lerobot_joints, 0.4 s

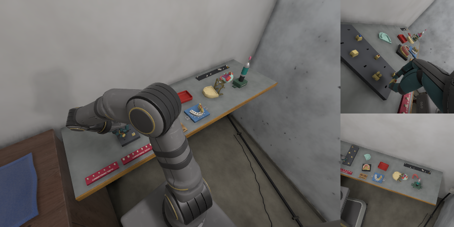R joints 9 22 34 107 -45 81 137, 429 26 55, 0 -2 -100, -7 -100 2, 4, tips 13 27 104, 14 50 105, 5 38 53. Torso joints 457. Base. Head -39 48. Camera 1 109 608, 52 -43 -74, -63 -78 0
{"j1.pos": 8.8, "j2.pos": 21.6, "j3.pos": 33.6, "j4.pos": 107.2, "j5.pos": -45.2, "j6.pos": 80.8, "j7.pos": 137.2, "grip.pos": 5, "thumb_x.pos": 12.8, "thumb_y.pos": 27.2, "thumb_z.pos": 104.2, "index_x.pos": 13.8, "index_y.pos": 49.8, "index_z.pos": 105.2, "middle_x.pos": 5.4, "middle_y.pos": 37.6, "middle_z.pos": 52.6, "t1.pos": 457.2, "forward.pos": 0.0, "left.pos": 0.0, "turn_left.pos": 0.0, "pan.pos": -39.1, "tilt.pos": 47.6}

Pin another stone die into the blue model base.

{"j1.pos": 21.8, "j2.pos": 6.8, "j3.pos": 30.1, "j4.pos": 110.1, "j5.pos": -45.2, "j6.pos": 67.0, "j7.pos": 103.1, "grip.pos": 0, "thumb_x.pos": 13.4, "thumb_y.pos": 33.8, "thumb_z.pos": 102.6, "index_x.pos": 14.9, "index_y.pos": 41.6, "index_z.pos": 102.4, "middle_x.pos": 5.4, "middle_y.pos": 37.1, "middle_z.pos": 53.1, "t1.pos": 457.2, "forward.pos": 0.1, "left.pos": 0.2, "turn_left.pos": 0.0, "pan.pos": -39.0, "tilt.pos": 47.6}
